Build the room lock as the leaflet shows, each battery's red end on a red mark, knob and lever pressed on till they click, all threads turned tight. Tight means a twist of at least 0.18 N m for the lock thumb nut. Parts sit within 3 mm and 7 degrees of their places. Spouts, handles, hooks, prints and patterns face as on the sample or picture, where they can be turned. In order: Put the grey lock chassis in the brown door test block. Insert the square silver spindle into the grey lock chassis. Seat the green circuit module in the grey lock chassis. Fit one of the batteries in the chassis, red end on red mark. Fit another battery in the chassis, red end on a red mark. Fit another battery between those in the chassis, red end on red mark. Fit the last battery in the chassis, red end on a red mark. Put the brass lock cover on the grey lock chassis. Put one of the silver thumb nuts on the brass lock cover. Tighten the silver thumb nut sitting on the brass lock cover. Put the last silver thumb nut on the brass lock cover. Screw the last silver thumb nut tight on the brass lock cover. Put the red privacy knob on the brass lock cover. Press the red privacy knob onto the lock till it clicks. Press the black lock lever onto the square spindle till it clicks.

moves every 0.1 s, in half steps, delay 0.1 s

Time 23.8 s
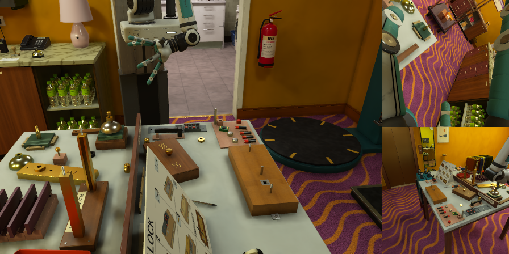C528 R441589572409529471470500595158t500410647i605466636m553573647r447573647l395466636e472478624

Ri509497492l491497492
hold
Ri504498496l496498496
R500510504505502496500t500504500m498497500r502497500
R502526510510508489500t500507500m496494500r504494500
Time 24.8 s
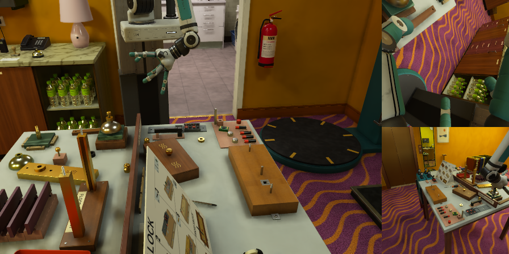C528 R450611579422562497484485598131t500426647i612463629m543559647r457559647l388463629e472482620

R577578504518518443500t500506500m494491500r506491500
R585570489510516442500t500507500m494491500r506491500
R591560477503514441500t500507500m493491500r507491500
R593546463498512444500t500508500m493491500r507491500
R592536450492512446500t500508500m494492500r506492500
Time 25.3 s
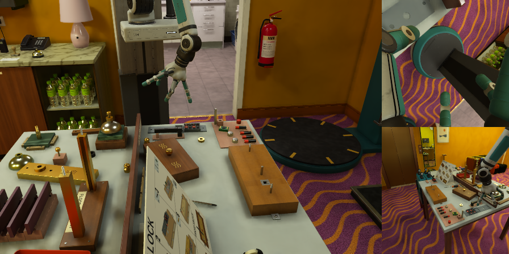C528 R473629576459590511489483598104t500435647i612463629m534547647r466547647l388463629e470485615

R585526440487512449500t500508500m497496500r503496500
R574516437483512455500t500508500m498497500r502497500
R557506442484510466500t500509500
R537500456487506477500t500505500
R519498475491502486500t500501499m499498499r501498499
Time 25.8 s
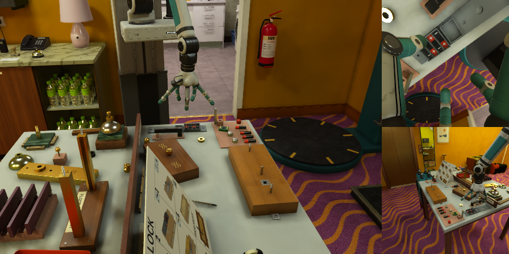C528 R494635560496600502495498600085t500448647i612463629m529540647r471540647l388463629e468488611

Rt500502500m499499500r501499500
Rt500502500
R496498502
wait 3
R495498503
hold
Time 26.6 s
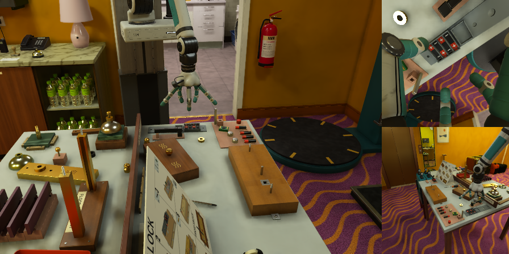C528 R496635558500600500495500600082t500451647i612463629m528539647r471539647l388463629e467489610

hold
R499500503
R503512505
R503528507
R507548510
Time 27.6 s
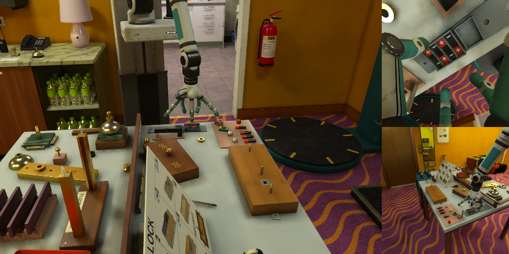C528 R499650561500600500495500600082t500451647i612463629m528539647r471539647l388463629e472498606

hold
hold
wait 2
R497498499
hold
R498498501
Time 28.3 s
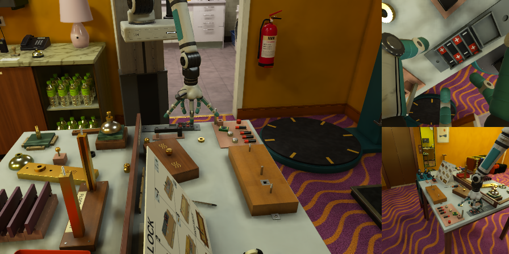C528 R499650561500600500495500600082t500451647i612463629m528539647r471539647l388463629e472499606

hold
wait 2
R489510505
R479522508
R470528512
R467528513
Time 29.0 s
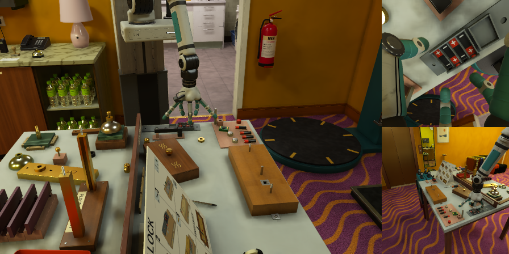C528 R495654562500600500495500600082t500451647i612463629m528539647r471539647l388463629e472501604

R474528510
R484526508
R493524503
R496520502
R498518501
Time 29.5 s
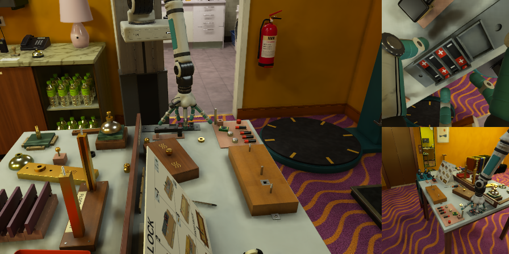C528 R492661564500600500495500600082t500451647i612463629m528539647r471539647l388463629e471505602

R498516501
R498508501
hold
hold
Rt500502500m499498500r501498500
Rt500505500m497495500r503495500
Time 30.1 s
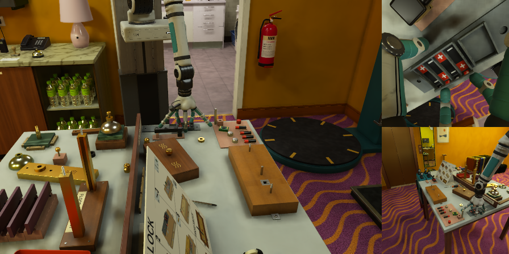C528 R492664564500600500495500600081t500451647i612463629m528539647r472539647l388463629e472508601

Rt500505500r503495500
Rt500506500m496495500r504495500
Rt500506500m496495500r504495500
Rt500506500m496495500r504495500
Rt500506500m496495500r504495500
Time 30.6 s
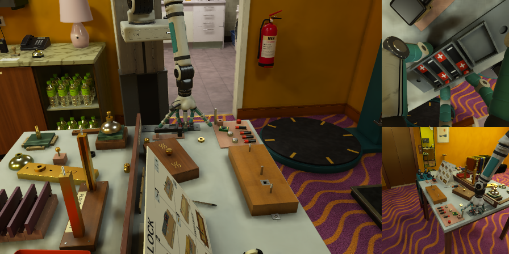C528 R492664564500600500495500600065t500459647i612463629m524532647r476532647l388463629e472508601

Rt500507498m496495498r504495498
Rt500521492i496502504m489485493r511485493l504502504
Rt500533483i494502505m483476486r517476486l506502505
R498496501t500536480i494502505m482473484r519473484l506502505
R498488501t500536480i494502505m482472484r518472484l506502505
R498478501i494502505r517472485l506502505
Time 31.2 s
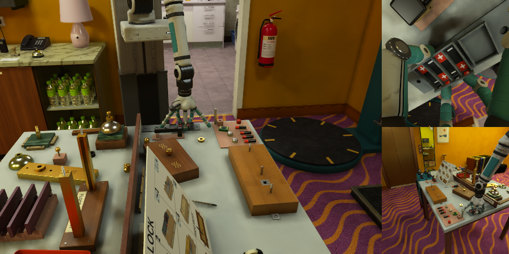C528 R492663564500600500495500600058t500463646i607465634m521531646r480531646l393465634e472508601

R498466501t500535481i494502505m483472485r516472485l506502505
R498456501i494502504l506502504
R498456501
R498462501
R498476501i496501502m484472485r516471485l504501502
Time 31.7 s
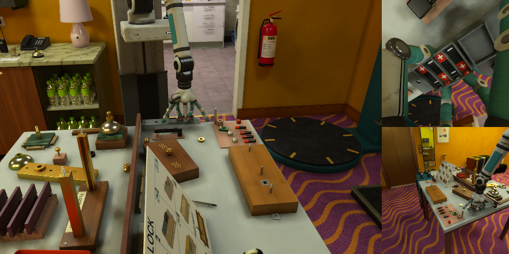C528 R492653564500600499495501600058t500463646i598468641m520531646r480531646l402468641e470499604

Ri495502503l505502503
hold
Ri496501502m484471485r515471485l504501502
R496494502
R496476502
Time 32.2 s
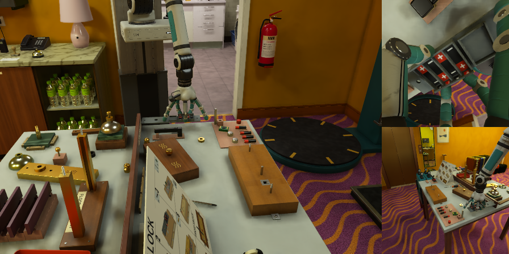C528 R492652564500600500495500600058t500463646i593470644m520530646r480530646l407470644e470499605

R498454501i498501501m485471485l502501501
R499430503500502500500
R498414505500506500500
R501402506500510500500
R502396510501512502500
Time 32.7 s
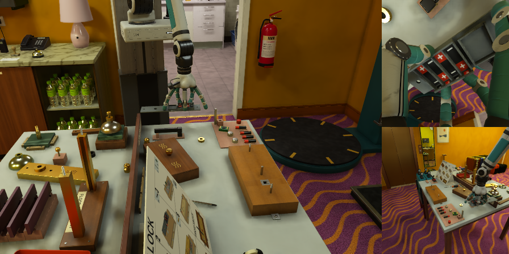C528 R492636564500600499498501600058t500463646i590471645m520530646r480530646l410471645e467488610

R504394514503516501500i499500500r514471485l501500500
R505396515502522499500m486470485r514470485
R506398522500532500500
R509402529501540502500
R513412532501546502500
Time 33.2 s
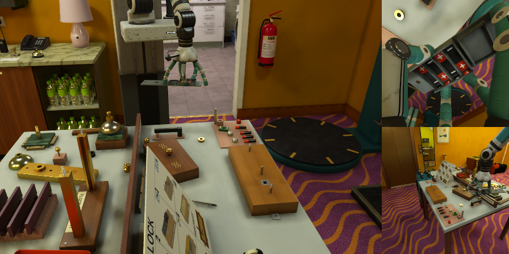C528 R494608568500600499520501598058t500463646i589471645m521530646r479530646l411471645e460471626

R513424533500550500500
R514440535500552500500
R513452536502552499500
R513464536502554499500
R515472537500554500500m487470484r513470485
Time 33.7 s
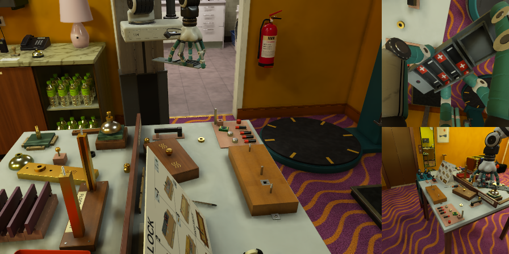C528 R498591577500600499563500578058t500463646i589471645m521530646r479530646l411471645e455461640

R515480537501554502500
R513486538502554499500
R513494538502554499500
R513498538500556500500
R515502537500556500500
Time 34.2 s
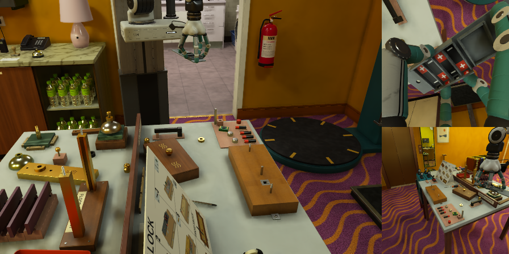C528 R503588588500600499595501531058t500463646i589471645m521530646r479530646l411471645e454458648

R513506538502554499500
R513510538502554499500
R513514536500554500500m488470484r512470485
R511516532500548500500
R508514527502538499500
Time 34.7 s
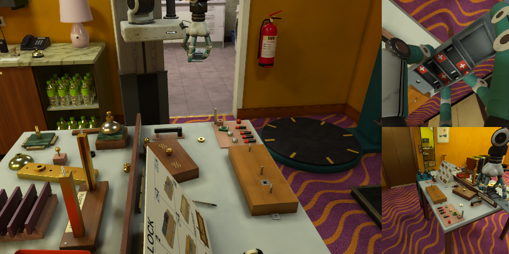C528 R507592598499600500598501482058t500462646i589471645m521530646r479530646l411471645e456458650

R503506516502522499500
R501500506
R498498501
hold
Rt500536480m489470485r511470486
B500502499
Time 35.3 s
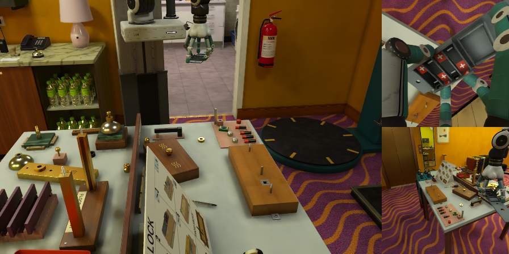C528 R508593600499600500596501473058t500462646i589471645m521530646r479530646l411471645e457458650

B500506497
B501512494
B502517491
B502521489
B502525487
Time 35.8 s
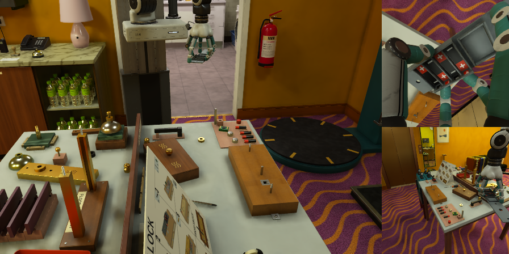C528 R512593599500600500596500471058t500462646i589471645m521530646r479530646l411471645e463458651

B502529484
B503534482
B503538480
Rm490469485r510470486 B504541478
B504545476
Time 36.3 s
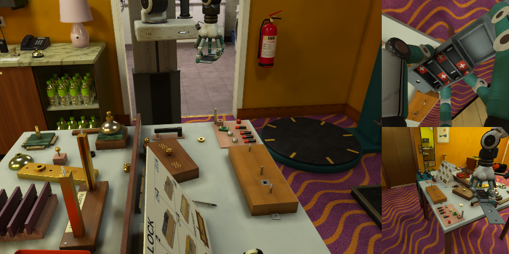C528 R523593597500600500594500465058t500462646i589471645m521530646r479530646l411471645e479458652

B504549474
B505552472
B506554471
B506557469
B505560468
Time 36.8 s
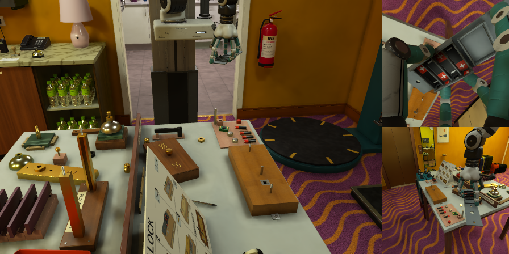C528 R541593593500600500589500455058t500462646i589471645m521530646r479530646l411471645e503458652

B506562467
B506563466
B507565465
B507566465
Rm491469485r509470487 B507567464
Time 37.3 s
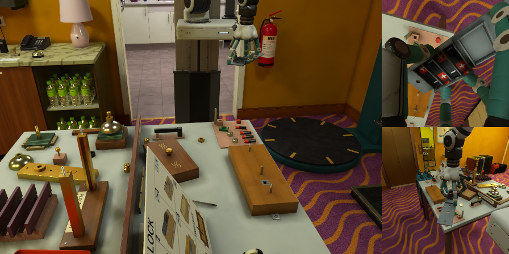C528 R562593585500600500583500444058t500462646i589471645m521530646r479530646l411471645e532458648

B506568464
B507568463
B507568464
B507567464
B507566464
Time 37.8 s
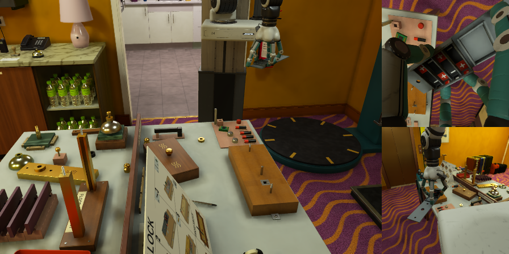C528 R581593575500600500575500434058t500462646i589471645m521529646r479530646l411471645e556458642

B507565465
B506564466
B506562467
B506560468
B505558469
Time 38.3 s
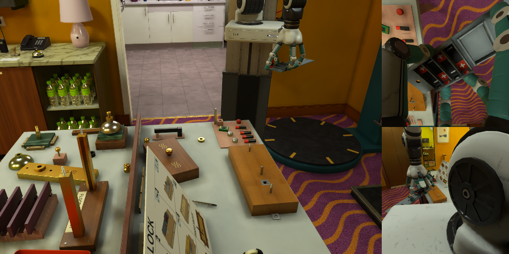C528 R600593561500600500566501425058t500462646i589471645m521529646r479530646l411471645e584458632

Rr508470486 B505555470
B505552472
B505549474
B504546475
B504542477
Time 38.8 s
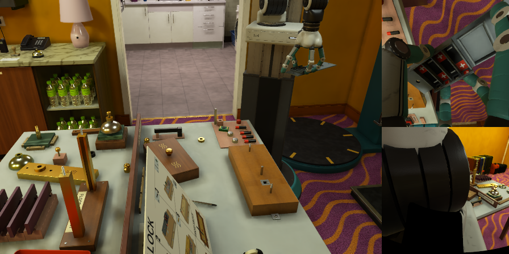C528 R615593547500600501557501418058t500462646i589471645m521529646r479529646l411471645e609458618

B503538480
B503535482
B502531484
Rm492470485r507470487 B502526486
B502521488
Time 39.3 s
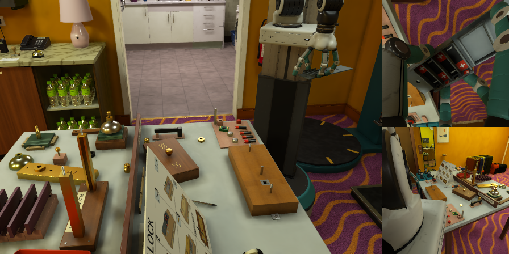C528 R624593538500600501551501414058t500462646i589471645m521529646r479529646l411471645e622458610

B501517491
B501512494
B501507496
B500503498
B501504496
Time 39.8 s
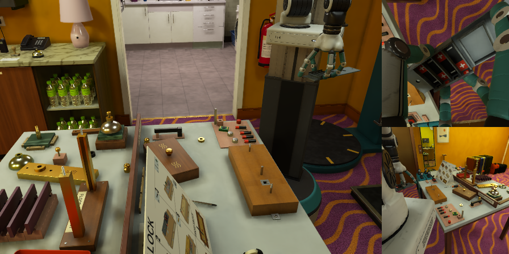C528 R626593534500600501549501413058t500462646i589471645m521529646r478529646l411471645e626458607

B503510490
B506518482
B508525475
B511532469
B513538462
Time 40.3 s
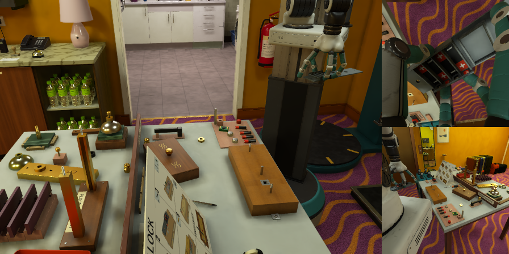C528 R625593529500600500543500410058t500462646i589471645m521529646r478529646l411471645e630458599

B515544456
B517549451
B520554446
B522558441
B523561438
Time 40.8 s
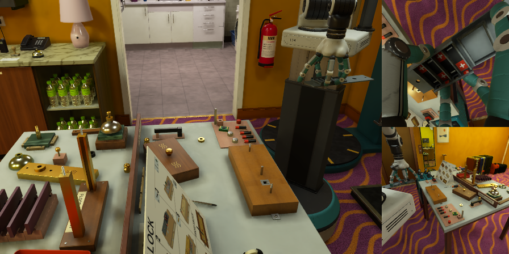C528 R621593513500600500528500404058t500462646i589471645m521529646r478529646l411471645e637458583

B524563435
B525565433
Rm493470486r506470487 B525567432
R499498503 B525568432
B525567432
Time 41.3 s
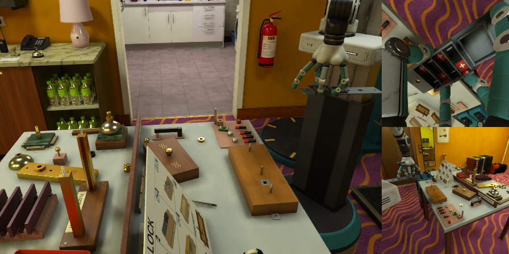C528 R610593491500600500504500400058t500462646i589471645m521529646r478529646l411471645e642458555

B525565433
B524564435
B523561438
B522558441
B520554445
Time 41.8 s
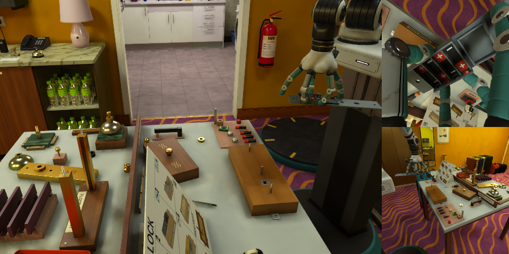C528 R591593470500600500477501403058t500462646i589471645m521529646r478529646l411471645e639458521

B517549450
B515544456
B513538461
B511532467
B509525474
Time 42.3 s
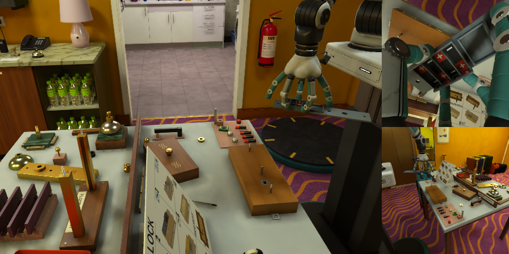C528 R578593460500600500462501408058t500462646i589471645m521529646r478529646l411471645e634458506

B506518482
B503511489
hold
hold
Rm494469486
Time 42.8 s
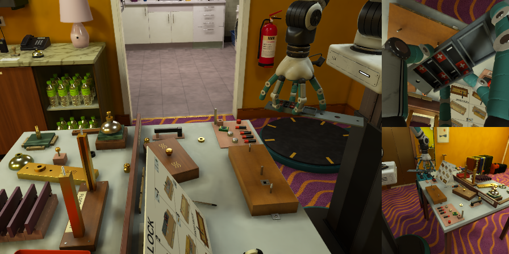C528 R573593458500600500456501410058t500462646i589471645m521529646r478529646l411471645e632458500

hold
hold
hold
hold
hold
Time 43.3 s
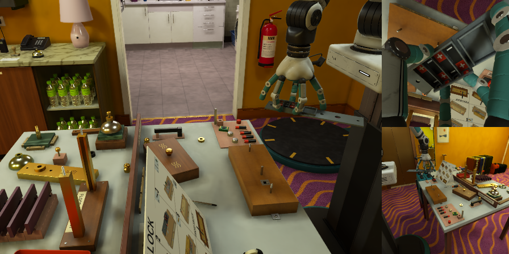C528 R573593458500600500456501410058t500462646i589471645m521529646r478529646l411471645e632458499

R502498504
R501508502e500510500
R503524501e500526500
R504538503e499540498
R502548504e496544495
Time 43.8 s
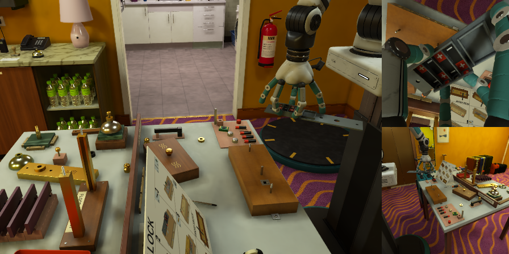C528 R573597457500600500456501410058t500462646i589471645m521529646r478529646l411471645e631461499

R502546504e496544495
R501542502e499542498
R501538502e500542500
R503538501e500542500
R504538503e502540499
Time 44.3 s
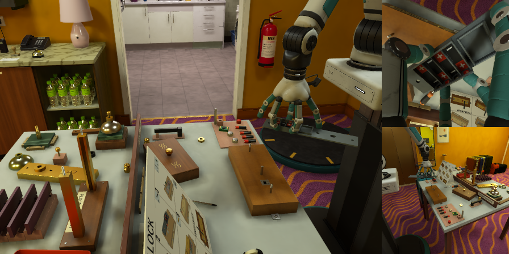C528 R573611458500600500456501410058t500462646i589471645m521529646r478529646l411471645e631475499

R502530504e506538504
Re507526506
R501500502
hold
hold
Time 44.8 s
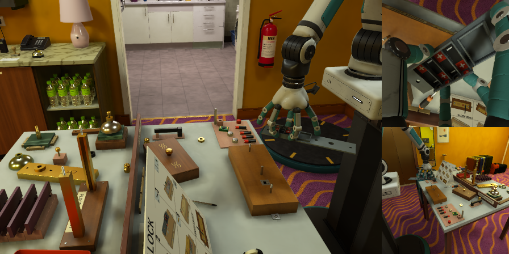C528 R573615458500600500456500410058t500462646i589471645m521529646r478529646l411471645e632480499

hold
R499508512500516500500
R495518522500534500500
R490528531500544500500
R487532533498550501500
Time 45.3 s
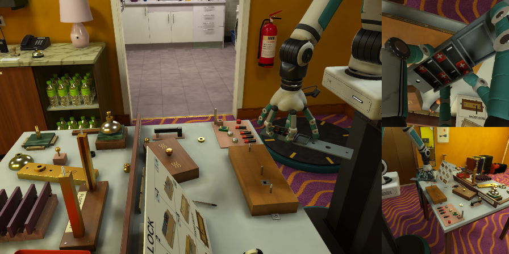C528 R571619461500600501438501421058t500462646i589471645m522529646r478529646l411471645e629481499

R487534533497554499500m495469486r505471487
R488536532499554498500
R489538534500552500500
R489540534500552500500
R489544534500552500500
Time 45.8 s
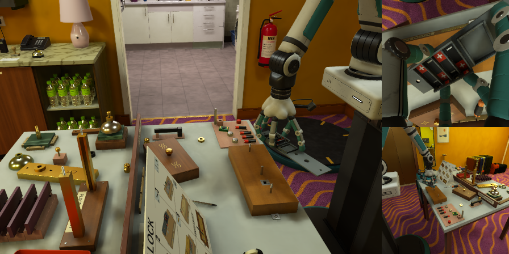C528 R568628469501600499410500456058t500462646i589471645m522529646r478529646l411471645e623484499

R488548532500550500500
R491544524500536500500
R496536515498522501500
R499518507498510501500
R502504504
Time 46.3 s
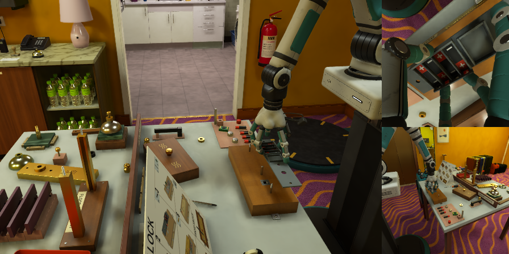C528 R565640475501600499401501489058t500461646i589471645m522529646r478529646l411471645e612490497

hold
hold
R487498510
R471498518
R459500526
R459502526
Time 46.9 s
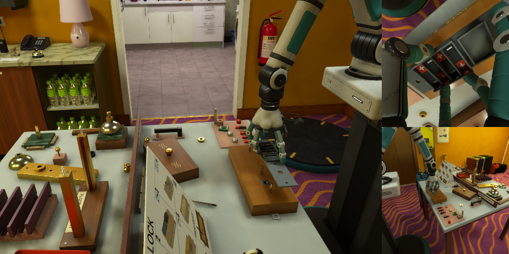C528 R561640477501600499401501489058t500461646i589471645m522529646r478529646l411471645e609491499

R468508522
R480514514
R491518509
R497514504
R501514502
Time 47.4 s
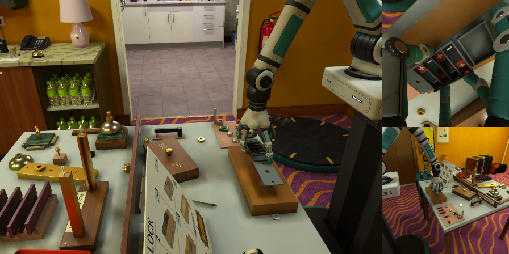C528 R554644481501600499401501489058t500461646i589471645m522529646r478529646l411471645e605495500

R503512501
Rt500537479r504471488
R501500502498500501500
hold
hold
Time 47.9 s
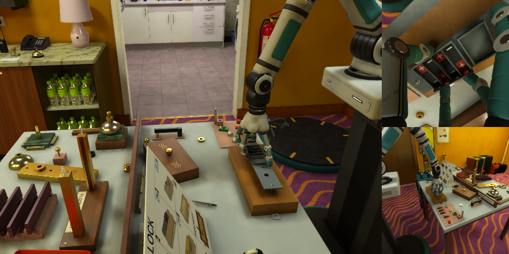C528 R554646481501600499401501489058t500461646i589471645m522529646r478529646l411471645e603496499

R504508503
R504520503
R503524501
R501522502
R501518502
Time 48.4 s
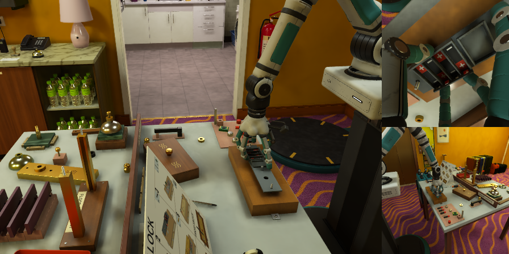C528 R554650481501600498401501489058t500461646i589471645m522529646r478529646l411471645e601498498

R502512504t500529486m492477490r507478492
R504506503t500511497m498492498r502492498
R503502501t500499500m501500500r499500500
Rm501500500r499500500
Rm501500500r499500500
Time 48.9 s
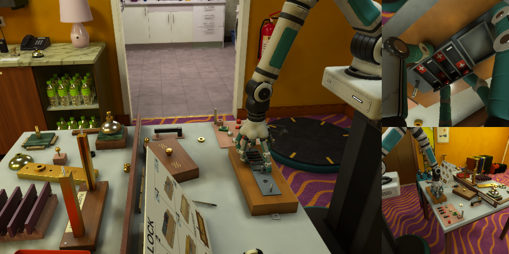C528 R554653481501600498401501489061t500459646i589471645m522530646r478530646l411471645e599500498

Rt500500499m501500500r499500500
Rt500498500m503502500r498502500
Rt500494500i508498496m506507500r494507500l492498496
Rt500493501i515495491m507508500r493508500l485495491
Rt500496500i516495490m504506500r493509500l484495490
R502498504t500501500i514495490r495507501l486495490
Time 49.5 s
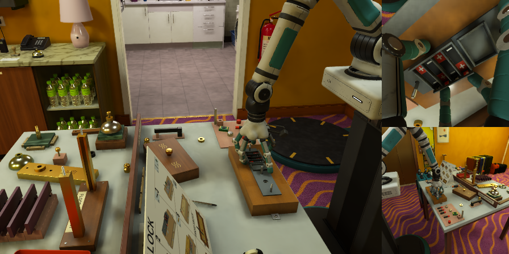C528 R554653481501600498401500489078t500452647i602467638m528538646r473536646l398467638e599500498

R501490502t500502500i509497493m499500500r497506501l491497493
R501482502i506498495r498504501l494498495
R501480502r501499500
R502482504r503496500
Ri501500499l499500499
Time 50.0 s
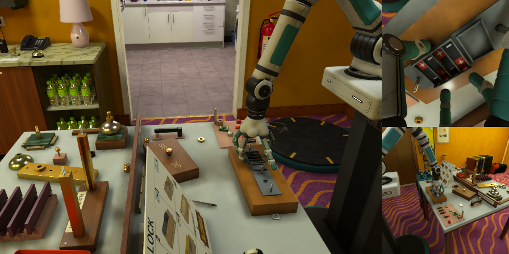C528 R554650481501600498401500489079t500454646i612463630m527538646r471540647l388463630e601498498

hold
R503498501
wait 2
Ri502499498l498499498
R500492504t500503500m498497500r502497500
R500478509t500507500m496495500r504494500
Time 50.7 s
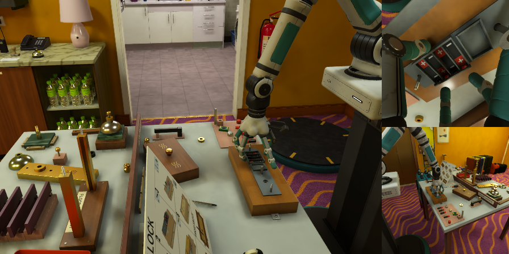C528 R554649481501600498401501489075t500455646i612463630m527537646r473537647l388463630e602498499

R493468528t500510500i501500499m494492500r506492500l499500499
R485464558t500511500m494491500r506491500
R478468581t500511500m493491500r507491500
R474472594t500510500m493491500r507491500
R472476601503498501500t500510500m493491500r507491500
